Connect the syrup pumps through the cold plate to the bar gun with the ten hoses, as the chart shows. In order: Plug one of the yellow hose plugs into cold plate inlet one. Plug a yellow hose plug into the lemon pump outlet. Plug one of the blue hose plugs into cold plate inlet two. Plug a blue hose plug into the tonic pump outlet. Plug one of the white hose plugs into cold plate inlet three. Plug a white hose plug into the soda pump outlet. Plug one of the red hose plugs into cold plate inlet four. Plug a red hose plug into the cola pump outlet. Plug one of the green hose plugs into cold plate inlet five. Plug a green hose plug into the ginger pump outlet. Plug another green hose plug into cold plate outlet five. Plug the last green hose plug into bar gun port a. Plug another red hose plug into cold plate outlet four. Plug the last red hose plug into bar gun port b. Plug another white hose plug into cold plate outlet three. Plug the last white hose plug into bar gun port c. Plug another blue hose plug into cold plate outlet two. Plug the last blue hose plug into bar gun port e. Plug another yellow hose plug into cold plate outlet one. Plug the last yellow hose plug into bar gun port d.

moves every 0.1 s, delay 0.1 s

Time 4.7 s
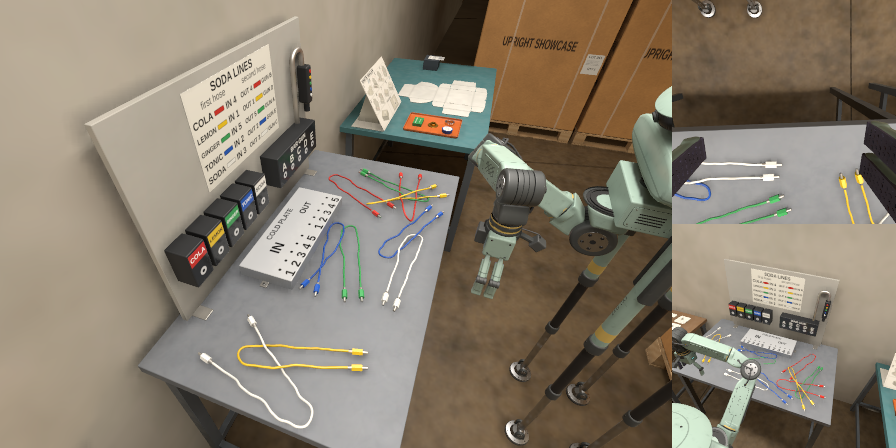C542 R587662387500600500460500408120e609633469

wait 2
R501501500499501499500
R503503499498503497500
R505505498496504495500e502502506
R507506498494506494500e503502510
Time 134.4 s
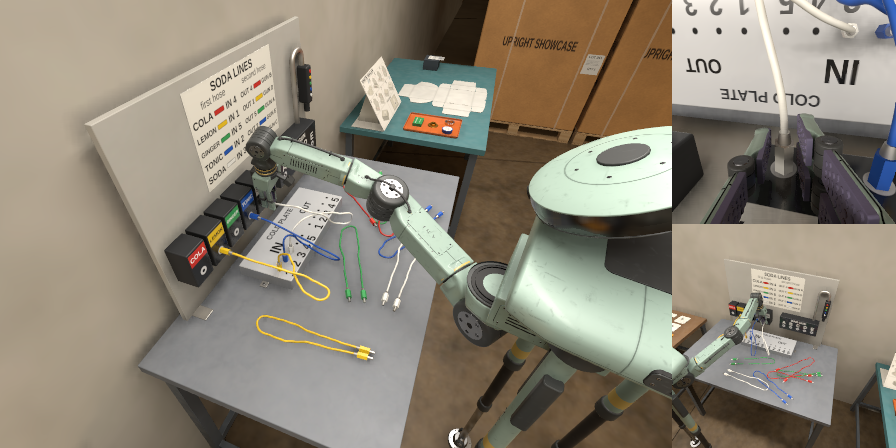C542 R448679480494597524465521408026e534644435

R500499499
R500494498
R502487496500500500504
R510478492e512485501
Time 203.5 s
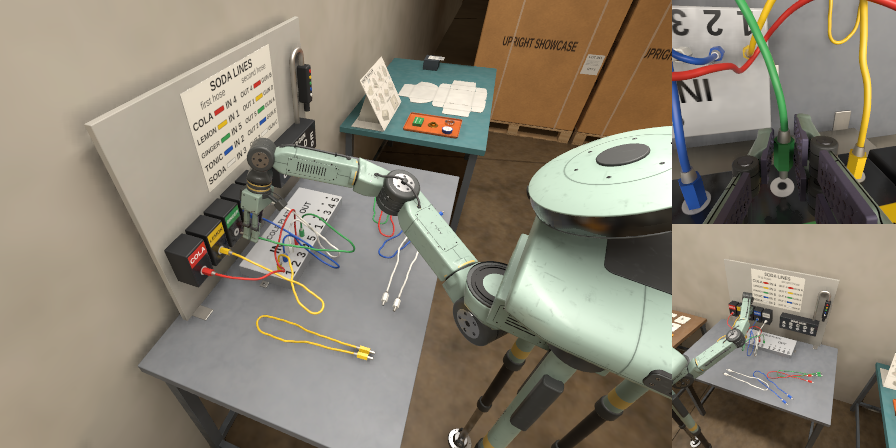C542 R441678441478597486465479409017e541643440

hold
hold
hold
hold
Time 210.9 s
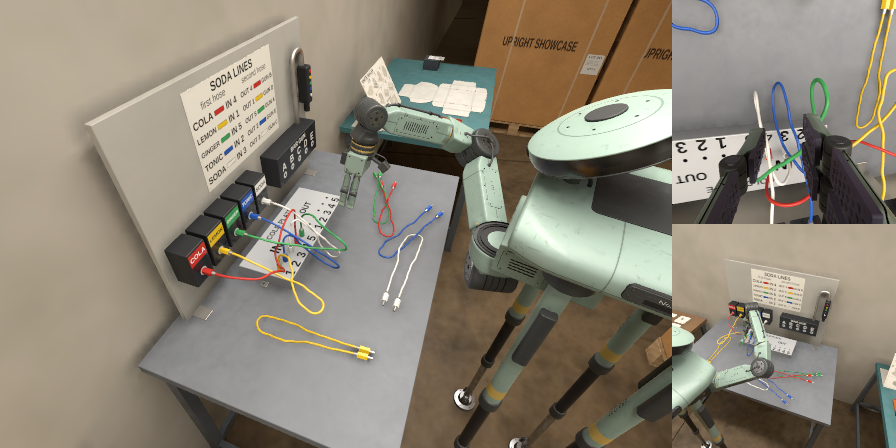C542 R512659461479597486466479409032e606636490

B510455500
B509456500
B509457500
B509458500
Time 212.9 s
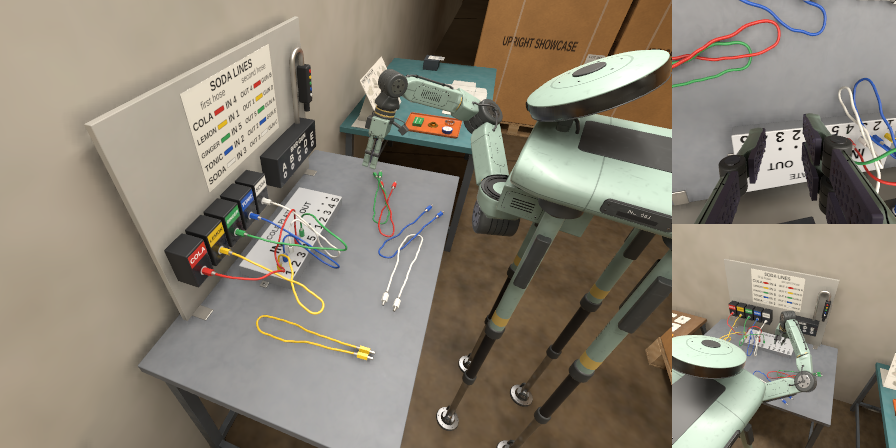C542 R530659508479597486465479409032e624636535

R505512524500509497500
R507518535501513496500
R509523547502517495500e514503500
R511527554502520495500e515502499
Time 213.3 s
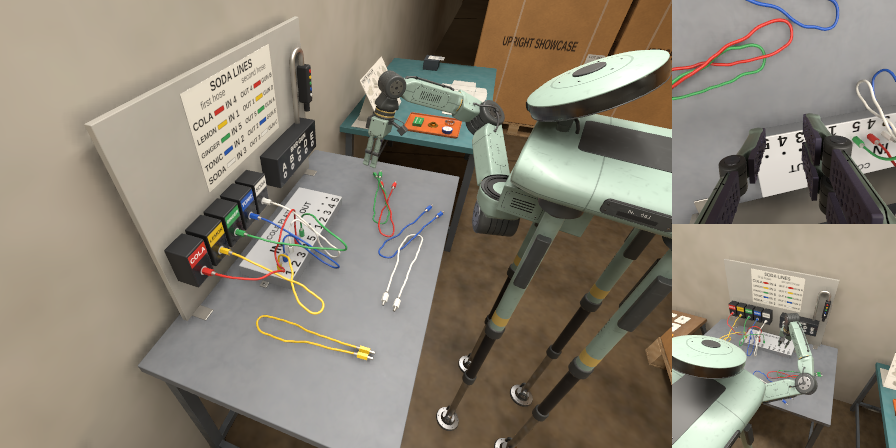C542 R532665519482598489451482415032e628638535

R512529556502522494500e512503500
R512530558503522494500e508505501
R512530558504522495500e505505501
R512529557504522496524e503506502
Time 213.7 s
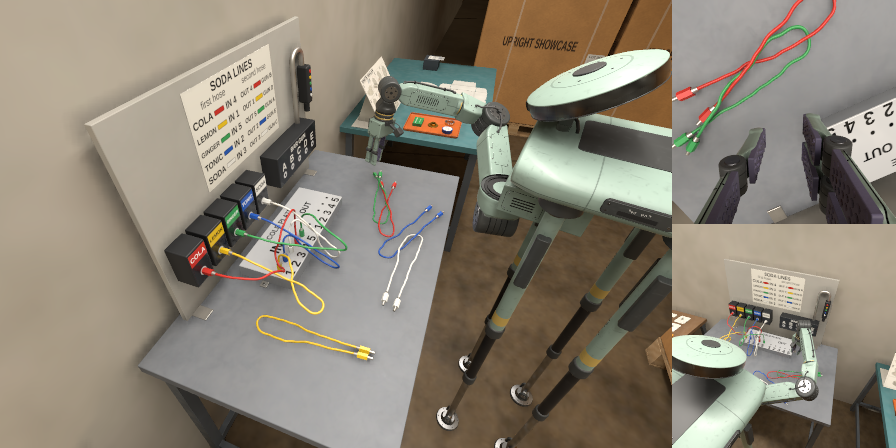C542 R537677543488599497426489433032e632640536

R512529558504523496500e500507503
R511530558504522497500e497508504
R511532556505522497500e495509504
R510533552506521497500e493511505
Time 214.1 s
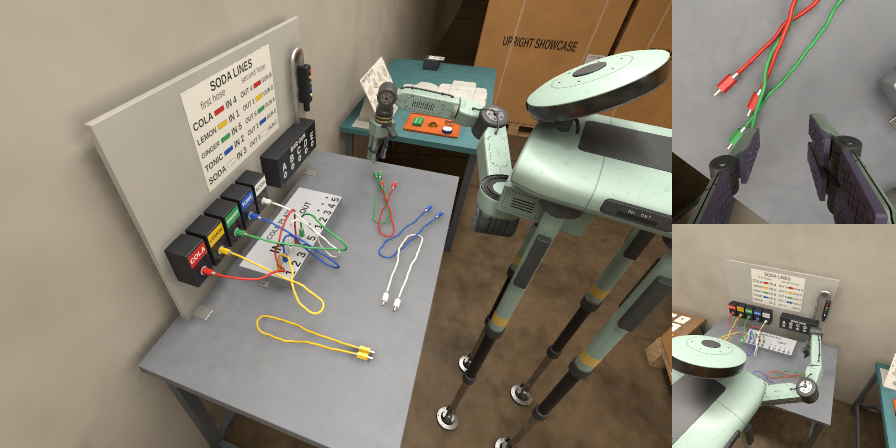C542 R542690567494600504408496460050e630644537

R508535540505516498500e495513505
R504534526503510500500e498513505
R502527513502505500500
R500518504
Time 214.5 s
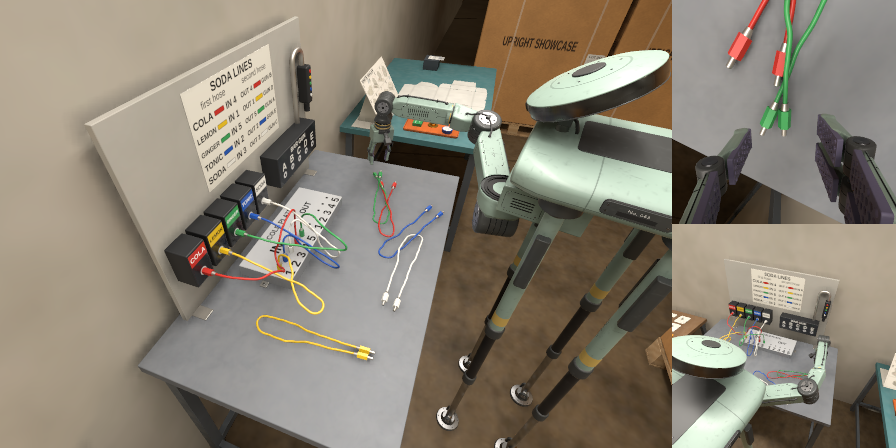C542 R545704582498600510402500480056e629649539

R499509500
hold
hold
R497506499499500500476
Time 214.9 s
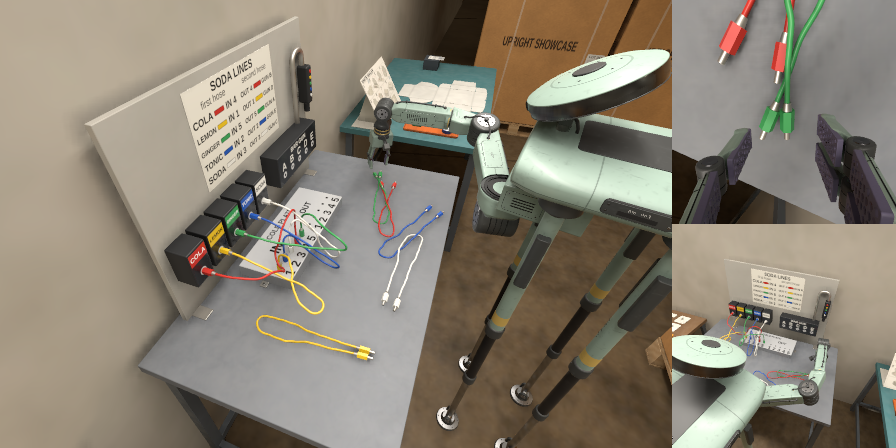C542 R545708583498599511402500480056e629650540

R494514499498500500500
R492522499497500499500
R491525500497499499500
R493523499
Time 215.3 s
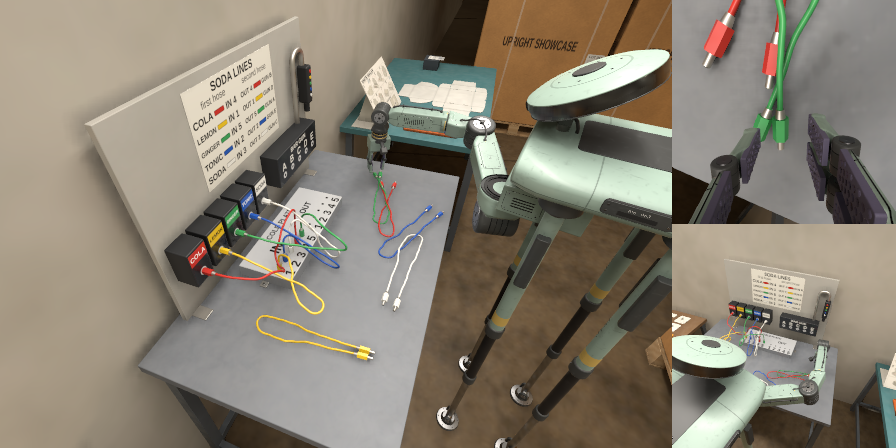C542 R542715582499600507402500480032e625655541

R496517500e498506501
R498511499e500502500
R499507500
R502505500
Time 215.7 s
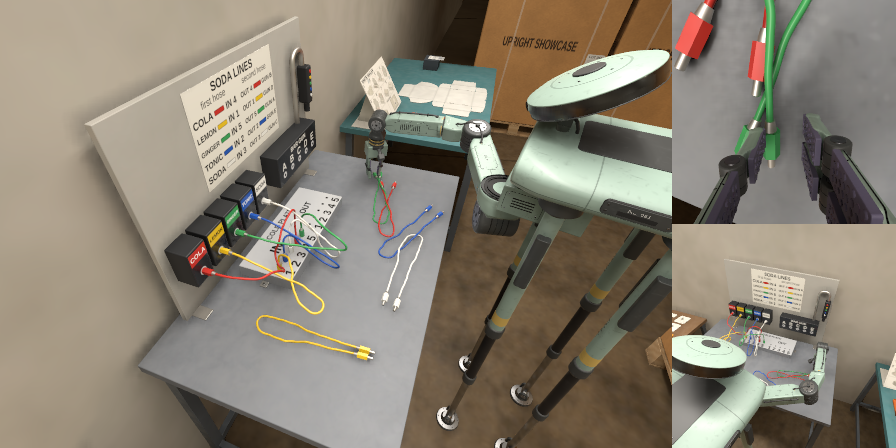C542 R541721582499600506402500480032e624657542

R504504501
R505507501
R504509501
R502511501
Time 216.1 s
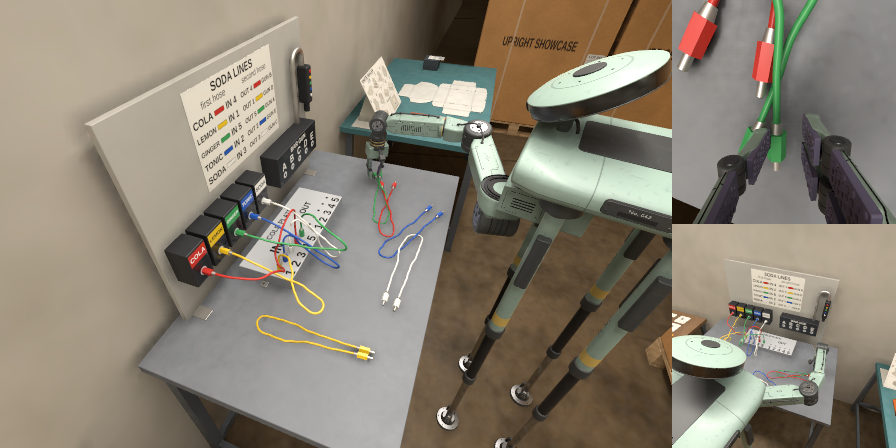C542 R543721582499600507402500480030e625657542

R501511501
R503508501
R505504501
R504503501499501500490
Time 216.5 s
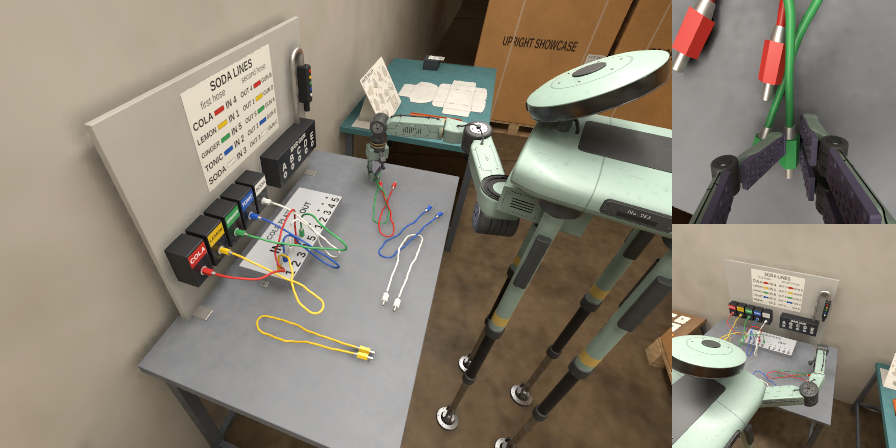C542 R543724583499600507402500480027e626659542

R502502500499501500490
R501501500500500500490
hold
R501502500500500500490
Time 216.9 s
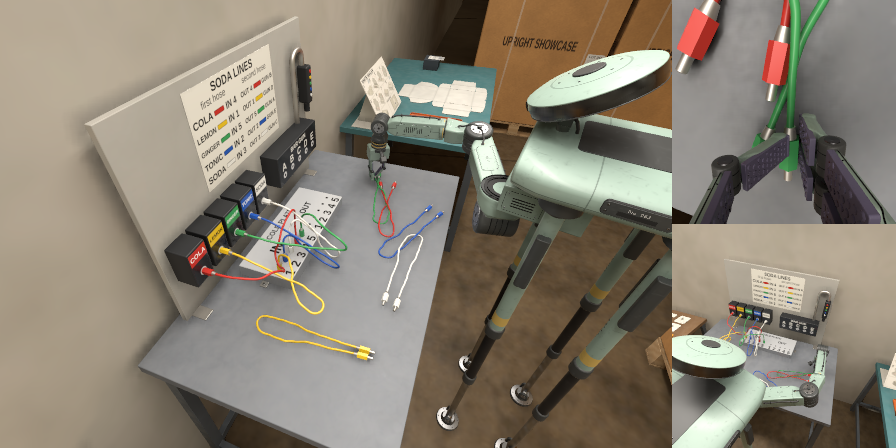C542 R544723583499600506402500480024e627659542

R501503500500500500490
R501503500500500500490
R501504501500500499490
hold
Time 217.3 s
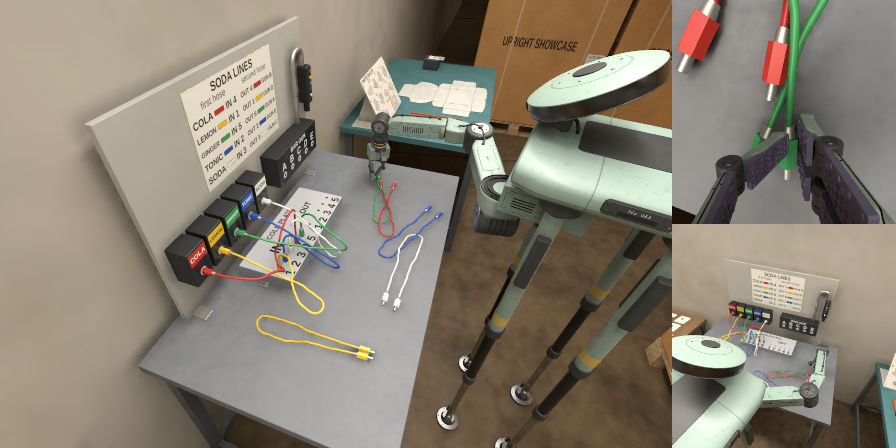C542 R544723583498600506402499480022e627659542

hold
R501505501500500500510
R501505501500500500509
hold
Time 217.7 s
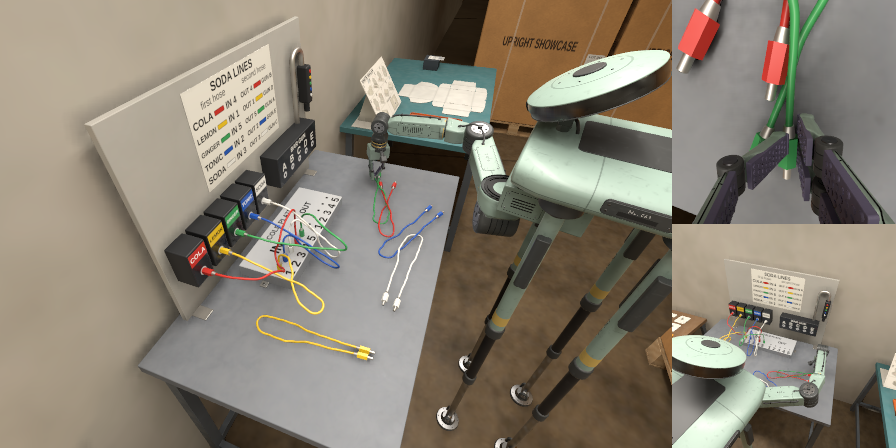C542 R544723583498600506402499480022e627659542

hold
hold
hold
R501500500
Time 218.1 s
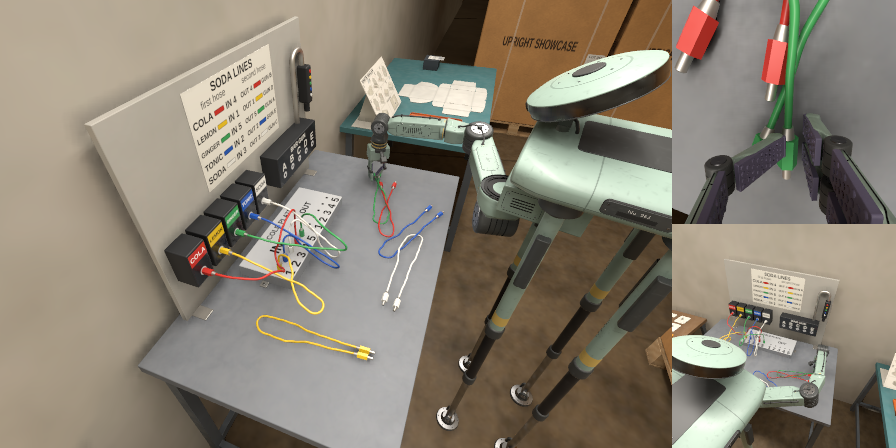C542 R544724583498600506402500480031e627659542

R501496500
R501492500
R500489500
R500488500
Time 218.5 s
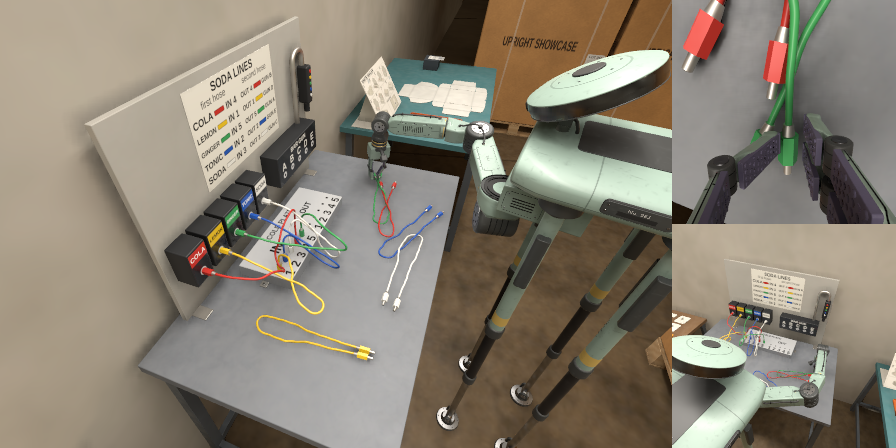C542 R544722583498600506402500480033e627659542

R500488500e498492499
R500487500500500500518e499490498
R500484499501500500500
R501480499502500500500
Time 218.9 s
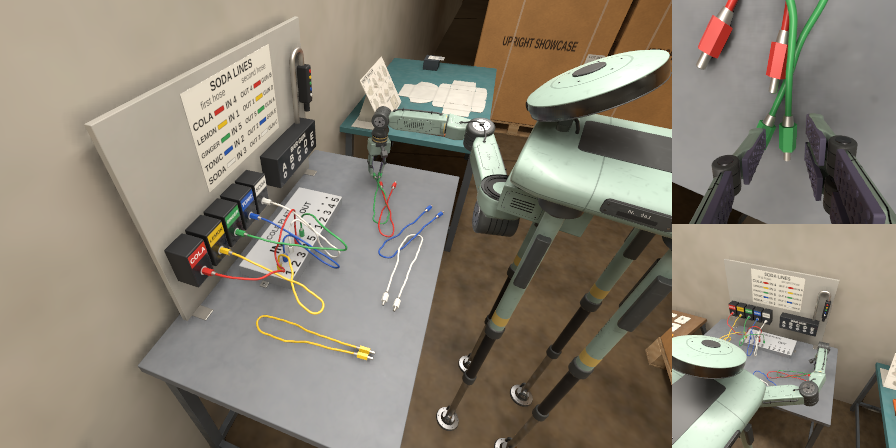C542 R544716583498600506402500480040e627655541

R501477498503500500500
R502480498503500500500
R501487499
hold
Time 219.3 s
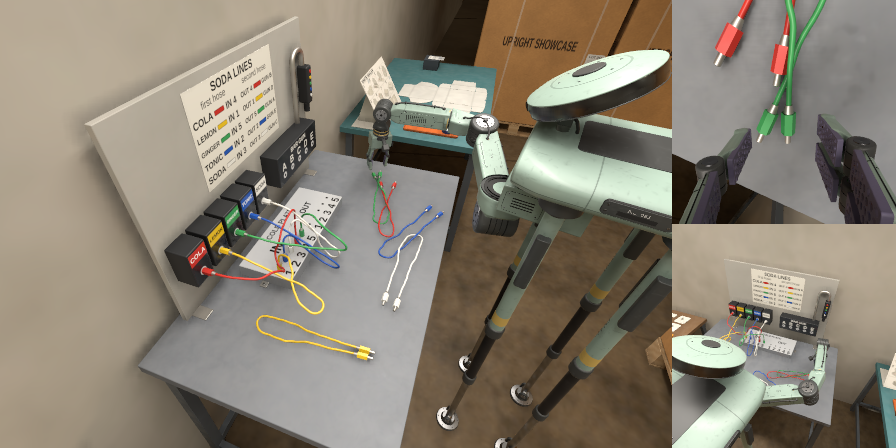C542 R545707582498599511402500480056e629651540

hold
hold
R499506503501500501476
R496512506
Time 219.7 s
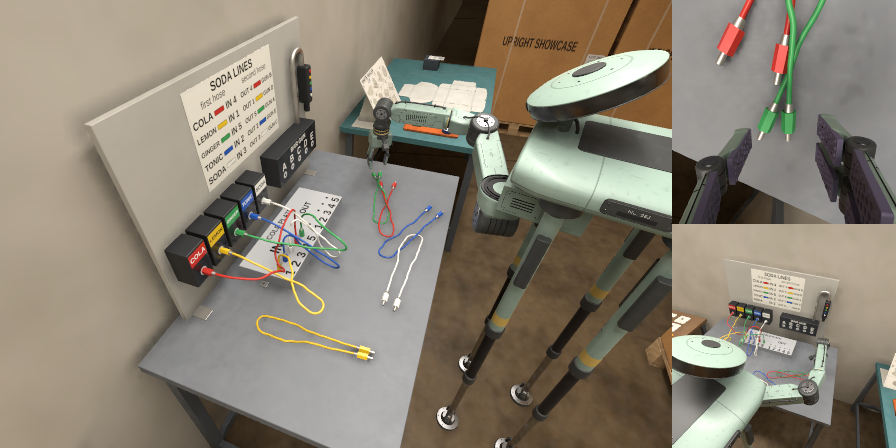C542 R544707582498599511402500480056e628651540

R494520510502501500500e494506502
R493524511503501500500
R494524509503500501500
R496523506502500501500
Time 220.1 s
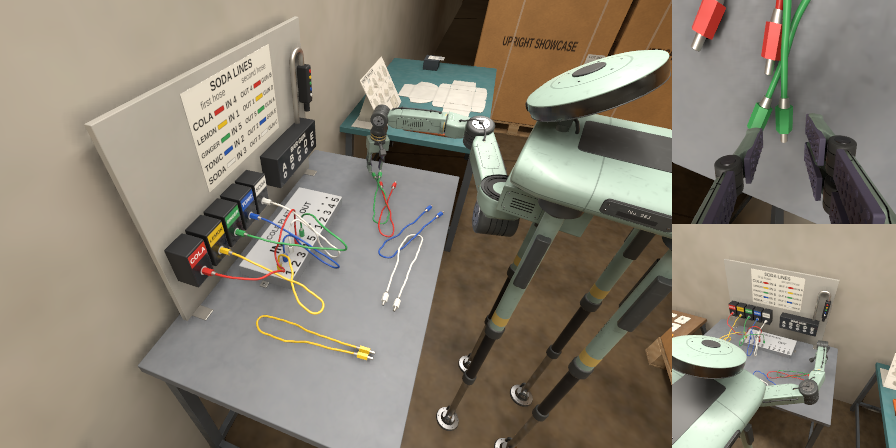C542 R542716586498599514402500481032e626653541

R498519504
R498513502
R500512500
R501513499
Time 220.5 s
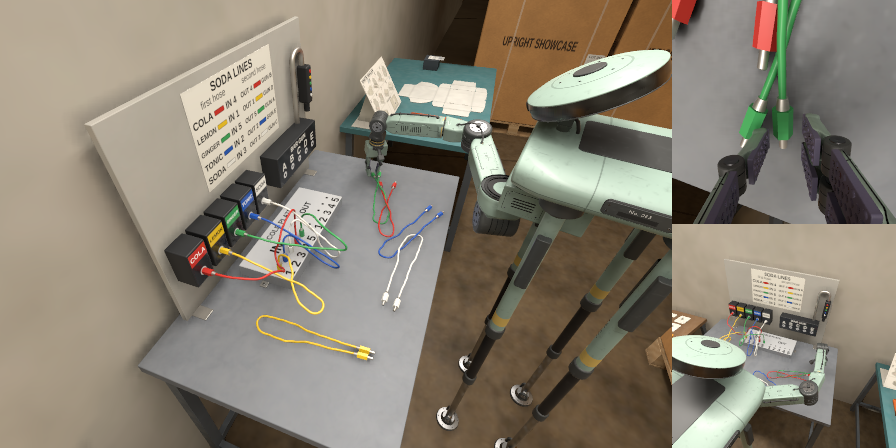C542 R541722587497599515402500481030e625658542

R503508500
R504502500
hold
R502502501
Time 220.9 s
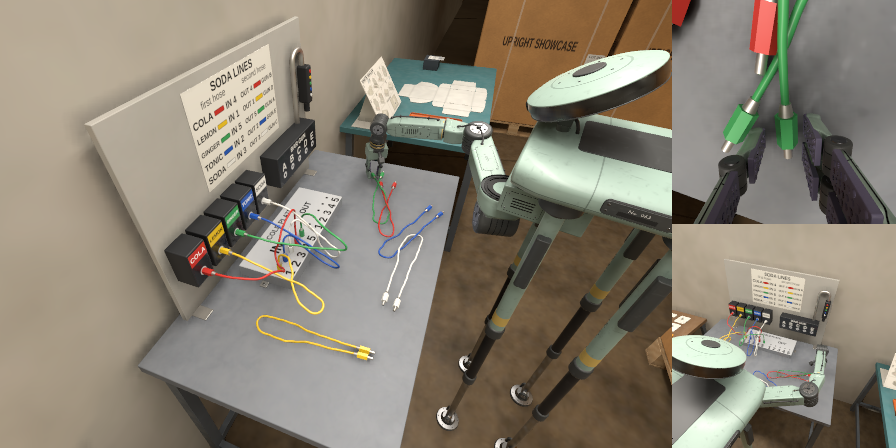C542 R542724587496599515402499481032e626659542

hold
R502502501501500499468
hold
hold
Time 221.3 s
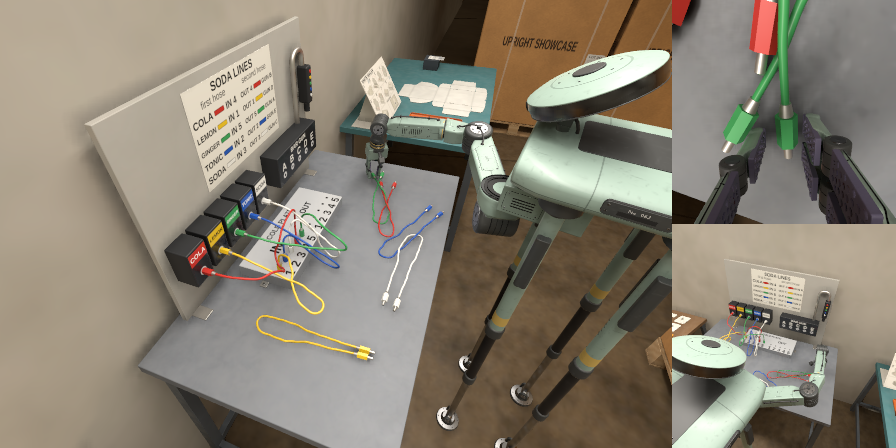C542 R542724587496599515402499481029e626659542

hold
hold
hold
hold
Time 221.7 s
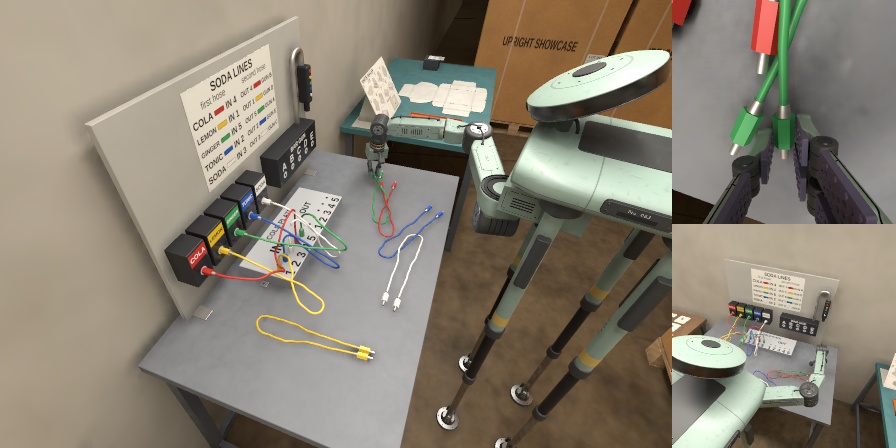C542 R542724588497599516402500481016e627659542

hold
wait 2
R501496500
R499491501e497493499
R493486502e491491499
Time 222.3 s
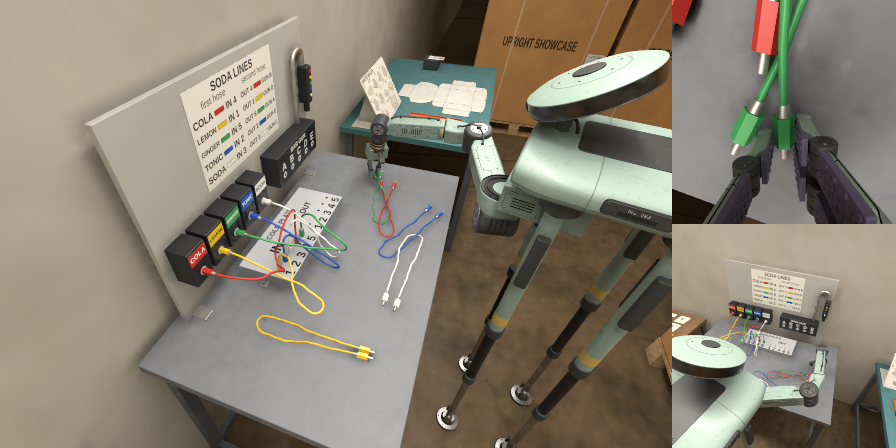C542 R542724588497599516402500481016e627659542

R487486504e485494500
R484496505e482499501
R484508506
R489514504
